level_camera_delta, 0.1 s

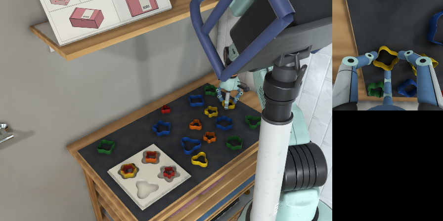R 266 926 1231, -1 100 0, -97 -1 -23, 53, tips 0 -34 147, 30 17 147, -30 18 147. Base. Camera 1823, -2 62 79, 100 3 0

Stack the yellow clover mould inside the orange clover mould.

R500500500500500500484t500503500i495497498m506497498 B500500500
